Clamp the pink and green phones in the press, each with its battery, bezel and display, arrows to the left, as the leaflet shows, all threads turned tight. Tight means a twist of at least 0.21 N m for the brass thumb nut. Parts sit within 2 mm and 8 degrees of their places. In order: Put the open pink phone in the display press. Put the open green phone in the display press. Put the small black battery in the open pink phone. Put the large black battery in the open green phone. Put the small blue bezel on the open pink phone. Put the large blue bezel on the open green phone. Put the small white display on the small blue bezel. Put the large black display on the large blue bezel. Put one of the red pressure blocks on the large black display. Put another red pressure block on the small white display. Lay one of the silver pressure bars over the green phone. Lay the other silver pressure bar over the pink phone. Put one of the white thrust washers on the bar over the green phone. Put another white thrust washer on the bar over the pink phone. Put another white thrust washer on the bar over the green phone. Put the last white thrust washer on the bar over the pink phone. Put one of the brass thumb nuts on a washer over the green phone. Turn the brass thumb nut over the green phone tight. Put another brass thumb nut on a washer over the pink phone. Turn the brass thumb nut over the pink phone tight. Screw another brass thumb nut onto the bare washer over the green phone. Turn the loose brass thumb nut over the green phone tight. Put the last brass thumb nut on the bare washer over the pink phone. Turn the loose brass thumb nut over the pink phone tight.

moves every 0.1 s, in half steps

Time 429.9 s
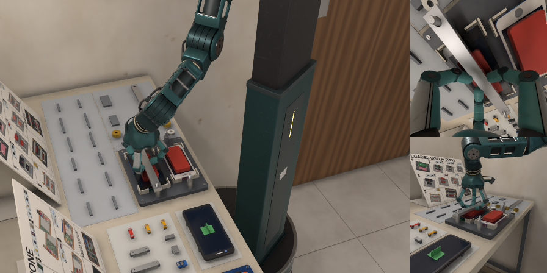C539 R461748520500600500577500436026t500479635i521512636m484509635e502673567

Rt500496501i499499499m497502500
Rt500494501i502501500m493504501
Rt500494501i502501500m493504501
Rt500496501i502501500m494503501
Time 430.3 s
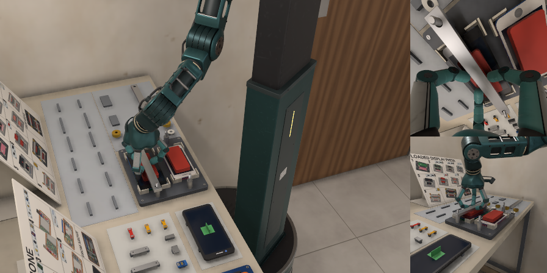C539 R461748520500600500577500436035t500474636i523513636m478513636e502673567

Rm498501500
Rt500500501
Rt500501500
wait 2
R500476503
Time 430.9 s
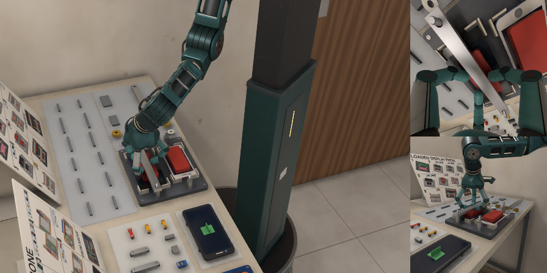C539 R461748520500600500577500436038t500473637i524514636m476514636e502673567

R500456510
R497460538
R493478570
R487492603
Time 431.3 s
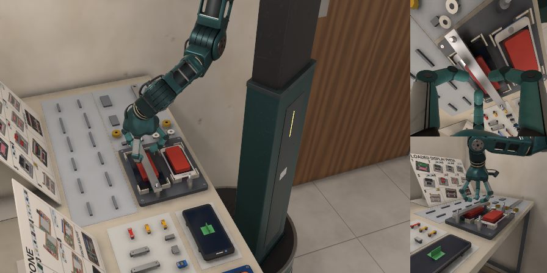C539 R460740528500600500577500436038t500473637i524514636m476514636e505677575

R485500624500498500500
R486502632
R486500632
R484500631
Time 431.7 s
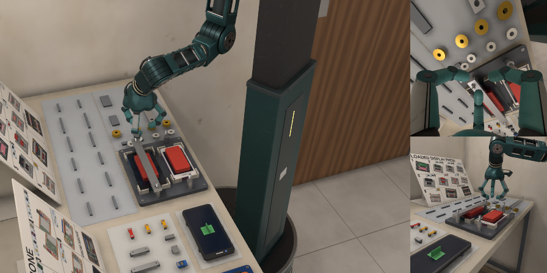C539 R457740555500600499577499437038t500473637i524514636m476514636e513682595

R484500631503498500500
R484500631
R484502631502498501500
R484510631
